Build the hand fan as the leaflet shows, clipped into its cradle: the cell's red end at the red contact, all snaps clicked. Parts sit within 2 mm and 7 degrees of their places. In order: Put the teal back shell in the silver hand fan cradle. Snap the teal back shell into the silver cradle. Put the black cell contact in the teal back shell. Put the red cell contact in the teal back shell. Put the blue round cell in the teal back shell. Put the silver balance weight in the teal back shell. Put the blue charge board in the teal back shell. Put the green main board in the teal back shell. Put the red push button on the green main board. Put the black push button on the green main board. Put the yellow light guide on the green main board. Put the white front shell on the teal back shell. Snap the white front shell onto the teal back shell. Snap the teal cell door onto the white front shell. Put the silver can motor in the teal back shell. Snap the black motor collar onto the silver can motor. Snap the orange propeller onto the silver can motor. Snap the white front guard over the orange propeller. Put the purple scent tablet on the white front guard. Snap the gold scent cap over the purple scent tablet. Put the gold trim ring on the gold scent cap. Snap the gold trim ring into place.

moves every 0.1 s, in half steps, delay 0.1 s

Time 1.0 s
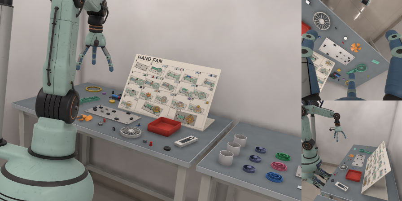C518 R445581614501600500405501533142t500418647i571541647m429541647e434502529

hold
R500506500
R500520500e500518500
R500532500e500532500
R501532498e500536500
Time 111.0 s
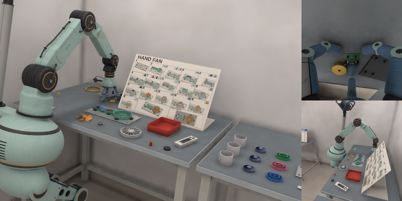C518 R450660737500600500570500572046t500468632i527515632m473516632e418539681

R489500502
R490500503
R490500503
R496494501
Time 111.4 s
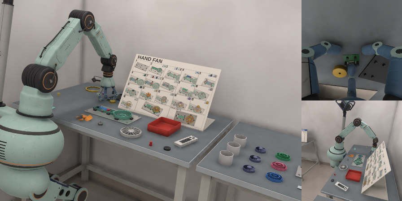C518 R448660738501600500570499572046t500468632i527515632m473516632e417538682

R503488499
R511482498
R518476496
R531478492
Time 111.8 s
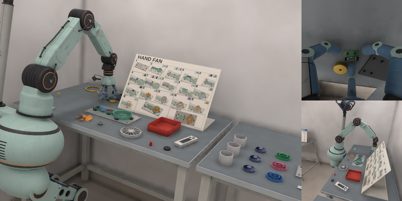C518 R449657738501600500570499572046t500468632i527515632m473516632e417537681

R540484489
R528494493
R510498497
R500500500
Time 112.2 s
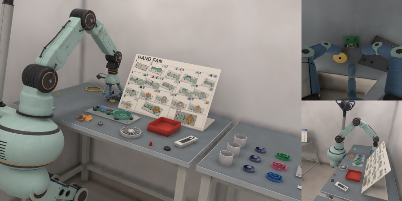C518 R455654736500600500570500572046t500468632i527515632m473516632e419537679

hold
R500502500500498500500
R500508500500496500500
R500514500500492500500
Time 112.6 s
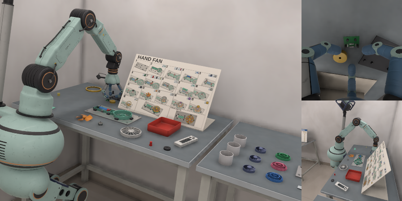C518 R455655736500600500569499572046t500468632i527515632m473516632e419537679

R500518500
R500516500
R502512501
R500510500
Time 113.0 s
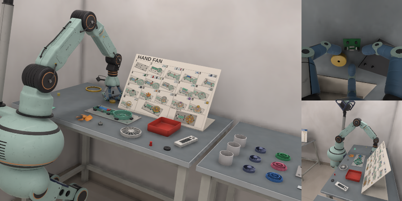C518 R455658736500600500567500574046t500468632i527515632m473516632e419538680

R500508500
hold
hold
R500500500t500505500i496498500m504497500
Rt500510500
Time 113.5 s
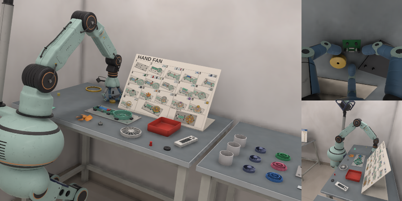C518 R455659736500600500567500574046t500468632i527515632m473516632e420539681

Ri496498500
Rt500505500i496498500m504498500
Rt500497500i500499500m504498500
Rt500497500i500499500m504498500
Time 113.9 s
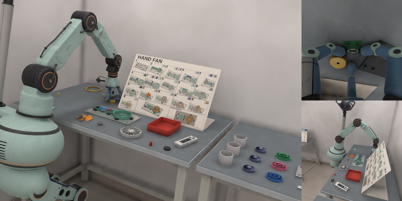C518 R455659736500600500567500574035t500477633i524514633m477513632e420539681

Rt500501499i497498499m502499499
Ri497498498
Ri496498498
Rt500502499m501500499
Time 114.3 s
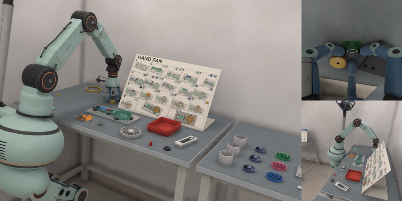C518 R455659736500600500567500574033t500475632i523514633m481511632e420539681

Rt500502499
hold
Ri498497499
hold
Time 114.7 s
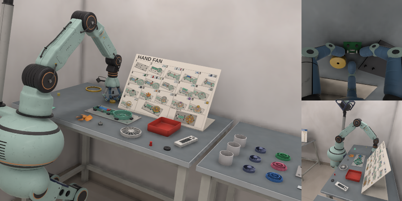C518 R455659736500600500567500574031t500476632i522514632m481511631e420539681

hold
R500498500
R500494500
R500488500
R500484500
R500482500
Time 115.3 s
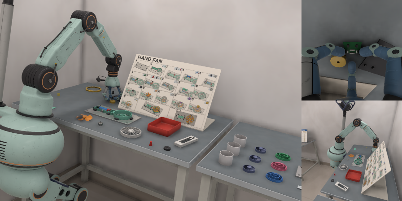C518 R455658736500600500567500574031t500476632i522514632m481511631e420539680

R500482500
R500484500
R500488500
R500492500
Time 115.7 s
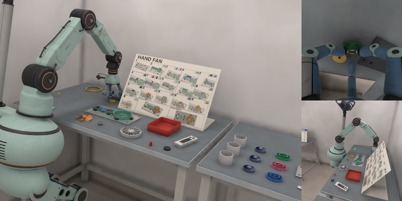C518 R455654736500600500567499574031t500476632i522514632m481511631e419537679

hold
Rt500502499i499497500
hold
R499500497
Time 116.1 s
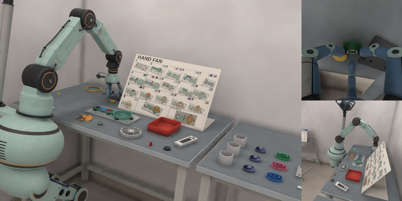C518 R455653736500600500567500574031t500476632i522513632m481511631e418536678

R495492485500502500500
R488486468500504500500
R484482445500508500500
R480486425499510502500
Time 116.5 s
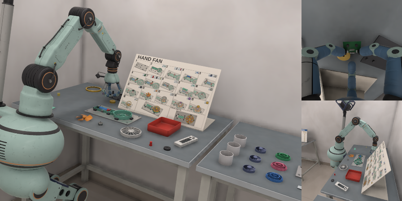C518 R454652733500600500568499573032t500476632i522513633m481511631e417534676

R483488411499512502500
R488492404499512502500
R497494401499512502500
R506496400499512502500
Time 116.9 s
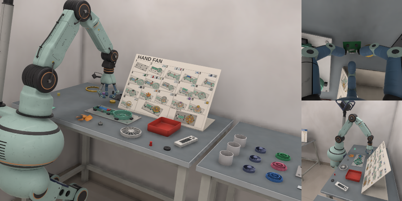C518 R451649715500600501574500568032t500476632i522513633m481511631e413525665

R516498402499512502500
R526500405497512501500
R538502407497512501500
R545506412499512502500
